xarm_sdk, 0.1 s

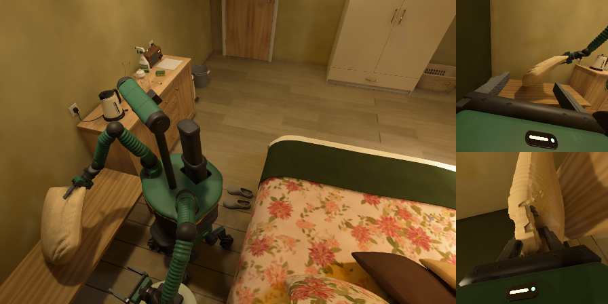R 546 -345 874, 86 1 -51, -51 -2 -86, 55. L 532 317 905, 38 -92 -7, -92 -38 -5, 110. Base. Camera 454 999 2209, -47 -52 -71, -74 67 -1
right.set_servo_cartesian([545.6, -345.2, 874.4, -120.4, -0.4, -88.9])
right.set_gripper_position(423)
left.set_servo_cartesian([532.1, 316.9, 905.2, -144.4, -85.0, -103.4])
left.set_gripper_position(850)
base.move(0.0, 0.0, 0.0)

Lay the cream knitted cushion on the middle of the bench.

right.set_servo_cartesian([550.0, -366.3, 826.0, -114.8, -0.1, -93.5])
right.set_gripper_position(357)
left.set_servo_cartesian([531.8, 317.1, 905.3, -143.4, -85.0, -104.4])
